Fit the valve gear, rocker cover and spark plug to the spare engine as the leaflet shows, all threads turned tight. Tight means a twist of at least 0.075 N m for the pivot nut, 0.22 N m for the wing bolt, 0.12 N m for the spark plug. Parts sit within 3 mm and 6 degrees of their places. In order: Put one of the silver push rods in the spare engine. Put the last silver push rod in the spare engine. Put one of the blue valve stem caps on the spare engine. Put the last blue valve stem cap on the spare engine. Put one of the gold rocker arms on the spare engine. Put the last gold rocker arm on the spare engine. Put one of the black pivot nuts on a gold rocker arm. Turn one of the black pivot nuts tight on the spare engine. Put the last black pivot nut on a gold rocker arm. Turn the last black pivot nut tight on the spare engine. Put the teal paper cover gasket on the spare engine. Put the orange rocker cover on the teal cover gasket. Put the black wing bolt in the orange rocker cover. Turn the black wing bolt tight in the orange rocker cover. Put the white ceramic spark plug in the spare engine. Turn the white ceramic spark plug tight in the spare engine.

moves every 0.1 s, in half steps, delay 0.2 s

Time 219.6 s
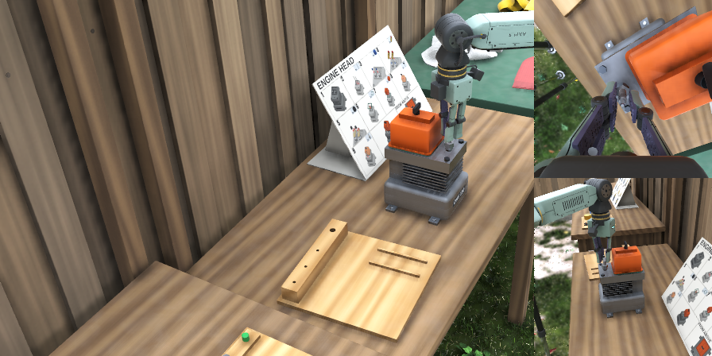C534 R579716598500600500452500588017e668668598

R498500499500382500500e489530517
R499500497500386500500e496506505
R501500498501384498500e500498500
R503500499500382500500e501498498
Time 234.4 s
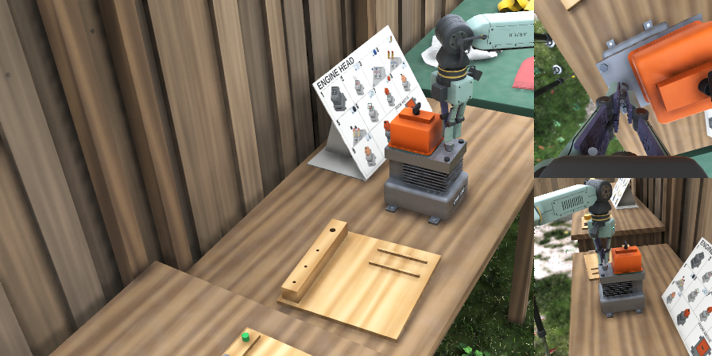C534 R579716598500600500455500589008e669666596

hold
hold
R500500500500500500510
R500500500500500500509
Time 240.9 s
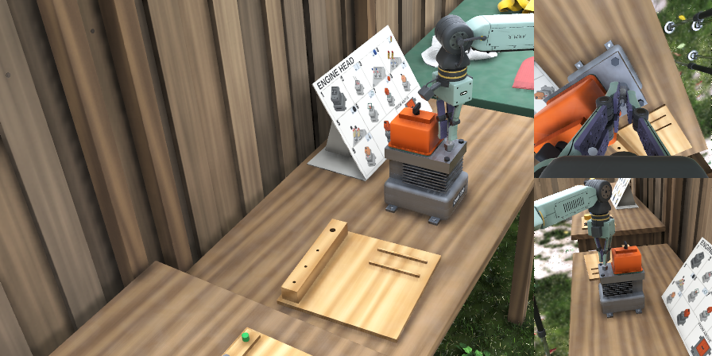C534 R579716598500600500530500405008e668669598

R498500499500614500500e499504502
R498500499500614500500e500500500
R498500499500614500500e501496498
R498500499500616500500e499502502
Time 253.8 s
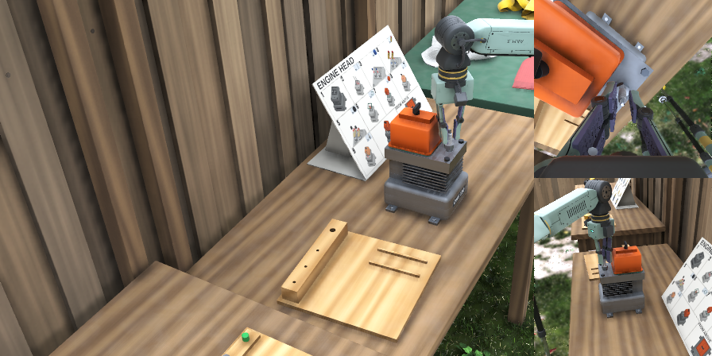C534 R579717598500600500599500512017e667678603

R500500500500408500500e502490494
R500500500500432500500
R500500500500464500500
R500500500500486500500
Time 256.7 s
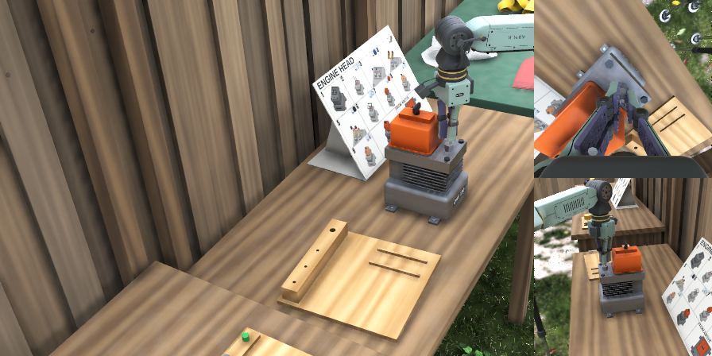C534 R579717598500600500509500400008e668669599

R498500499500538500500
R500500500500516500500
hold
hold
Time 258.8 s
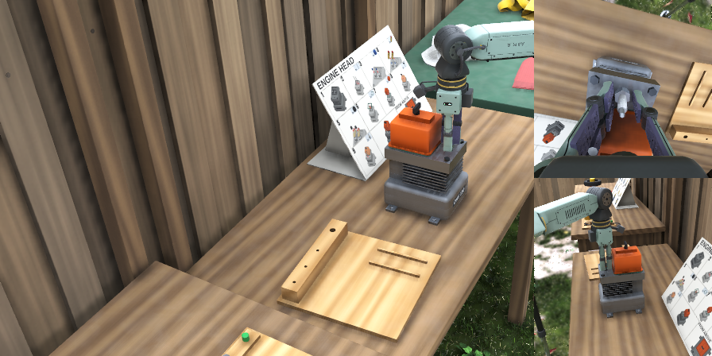C534 R579722598500600500460500408026e669672600

hold
hold
hold
hold
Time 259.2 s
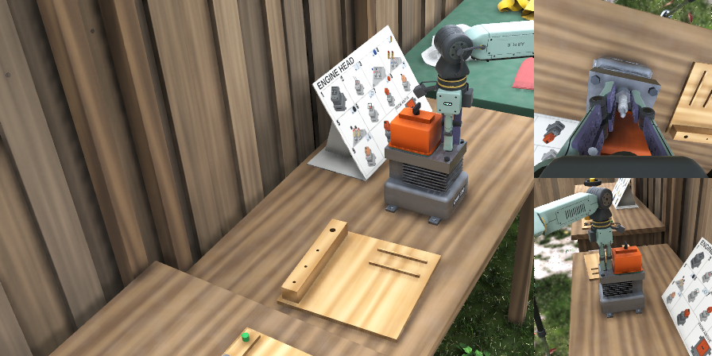C534 R579722598500600500460500408020e669672600

R499500497500504500500
R498500499500510500500
R498500499500518500500
R498500499500524500500
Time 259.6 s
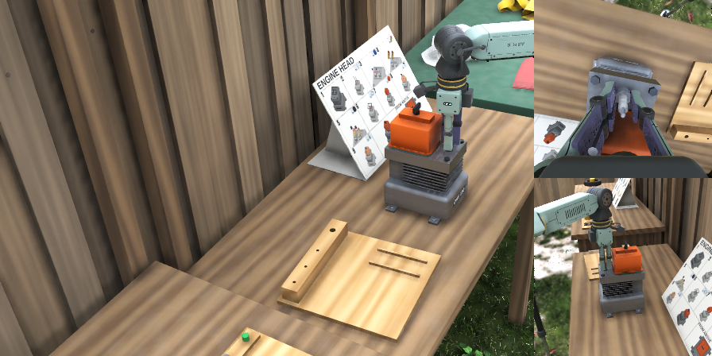C534 R579722598500600500459500409020e669672600

R498500499500526500500e500500500
R498500499500528500500e498518510
R498500499500528500500e498520512
R498500499500524500500
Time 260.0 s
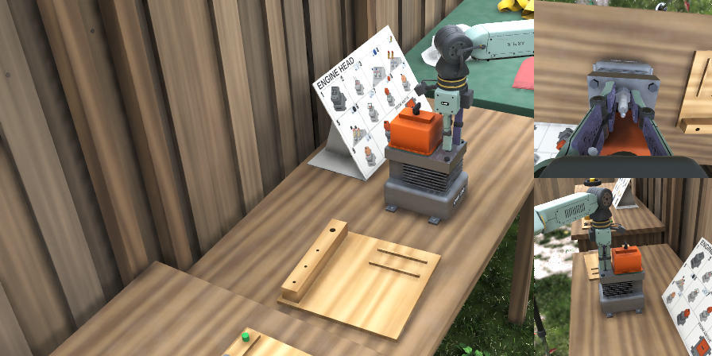C534 R579722598500600500445500416020e669671599

R499500497499518502500
R501500498499512502500
hold
hold
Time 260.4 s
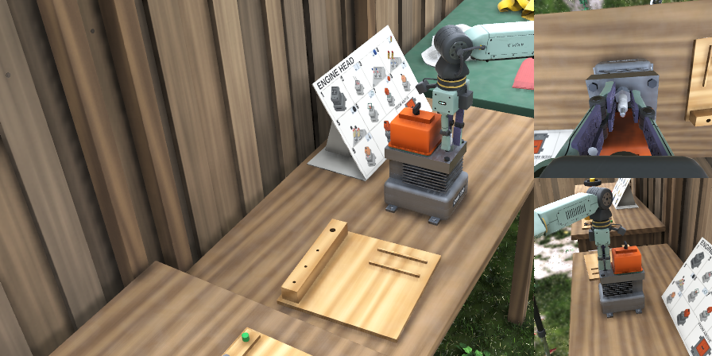C534 R579722598500600500436500423021e669673600

R499500497500504500510
R499500497500504500507
hold
hold
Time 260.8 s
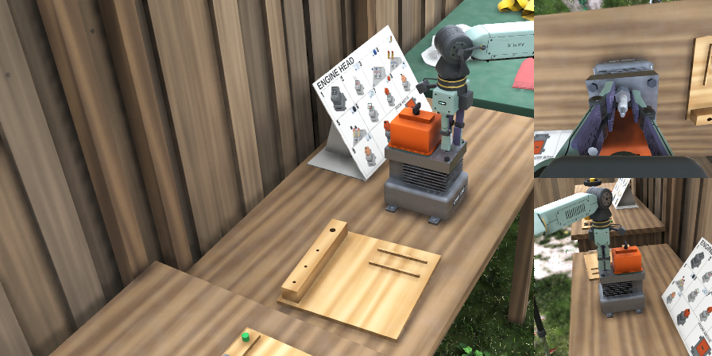C534 R579722598500600500435500424024e669673600

R501498503
R500488500
R500474500
R500454500
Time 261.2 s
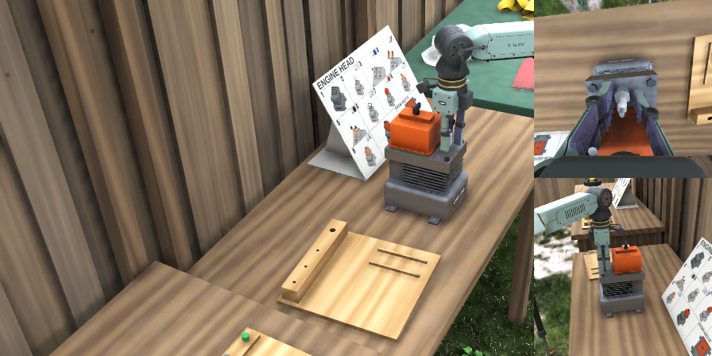C534 R579722598500600500434500425028e669672600

R500438500
R505440493
R511452483
R528464461
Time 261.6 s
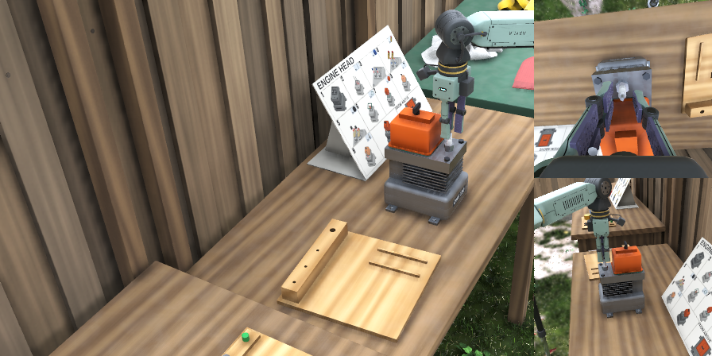C534 R579712598500600500434500425028e668669598

R541474443
R548482433
R545488434498500499500
R535494449
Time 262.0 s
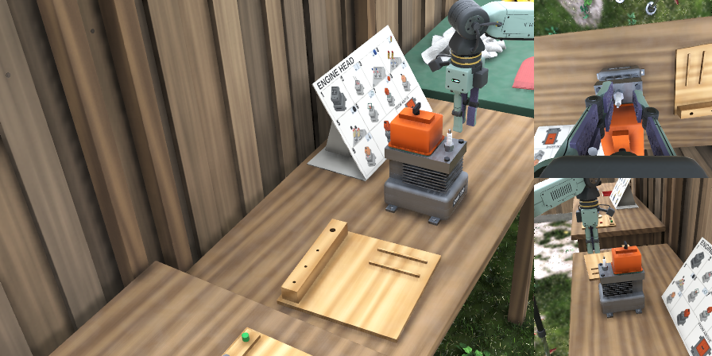C534 R585705589500600501434500425028e672666594

R523498468
R512500485
hold
R500500500
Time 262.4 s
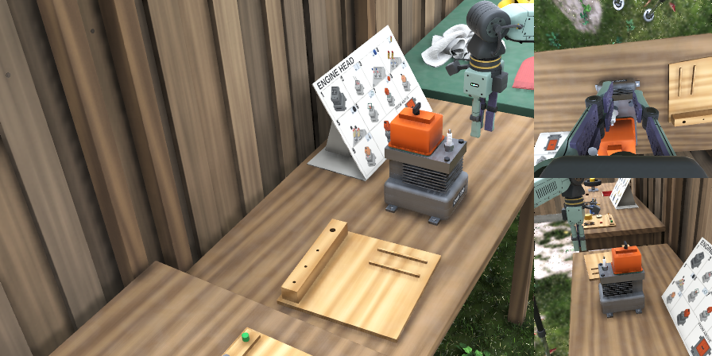C534 R592703580500600500434500425028e678665590

hold
hold
hold
hold
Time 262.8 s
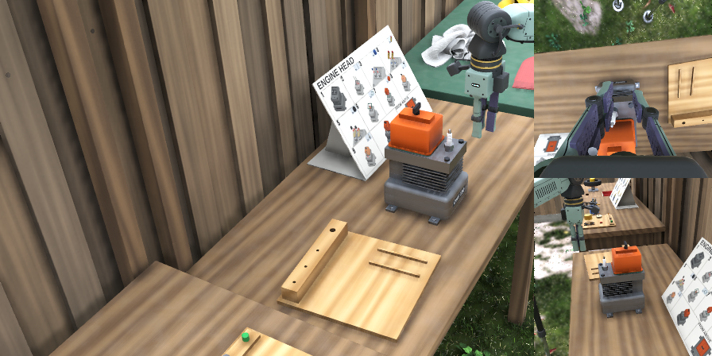C534 R592703580500600500434500425028e679666590

hold
hold
hold
hold
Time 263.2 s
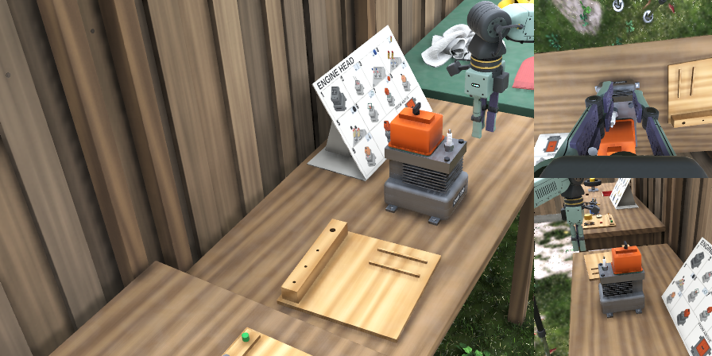C534 R592703580500600500434500425028e679666590

hold
hold
hold
hold
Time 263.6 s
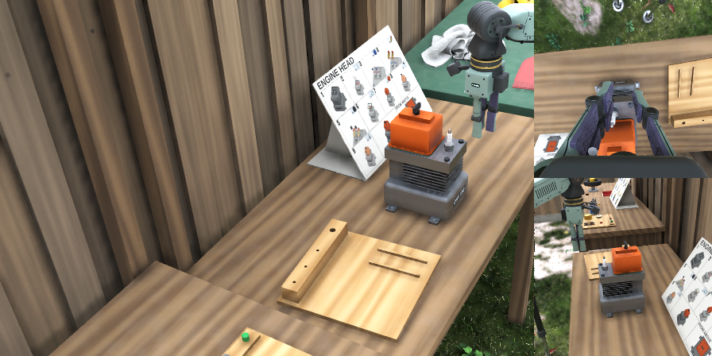C534 R592703580500600500434500425028e679666590

done
